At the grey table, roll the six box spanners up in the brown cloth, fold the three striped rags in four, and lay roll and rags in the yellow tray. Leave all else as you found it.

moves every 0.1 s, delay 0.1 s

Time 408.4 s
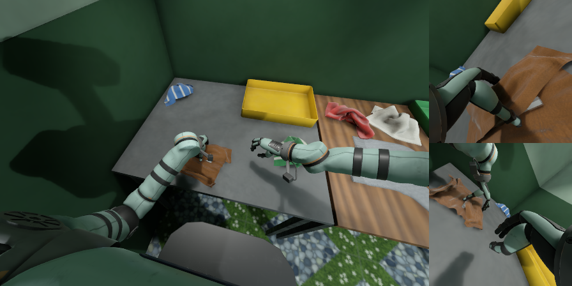C555 R538629330473593526434462565019t512524604i518555606m504555605e616559266 L485648346500600502475502403079t513510604i517419606m504416605e430622269 E514549

L500499502i500509499m500513500
L500499502t500492501i500503500m500507500
L500498502t500500501i500504500m500505500
Lt500493501i500502500m500501500
L501499501t500483502i500508500m500504500
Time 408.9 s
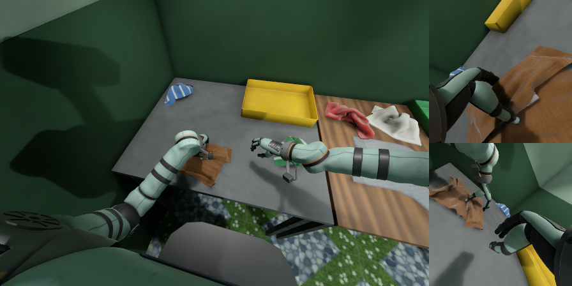C554 R538629330473593526434462565019t512524604i518555606m504555605e616559266 L485648347500600502475502403070t513508604i518426605m504425605e430622270 E514549

L501499502t501474501i500513499m500507499
L500499502t501471501i500516499m500508499
L500500502t501472501i500515499
L500500503t501482500i500509500
L500499502t501489498i500507499m500505500
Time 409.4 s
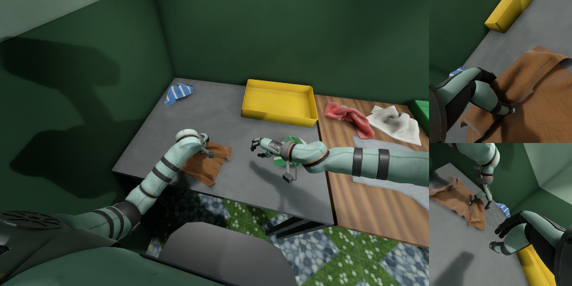C554 R538629330473593527434462565019t512524604i518555606m504555605e616559266 L485648349500600502475502403041t513488606i518437605m504431604e431622271 E514549

L500499502t501488497i499509498m500507499
L500499502i499511498m500508499
L500498502500500500500t500492499i500509499m500506500
L500498502t500496500i500505500m500504501
L500499502t500497500i500503500
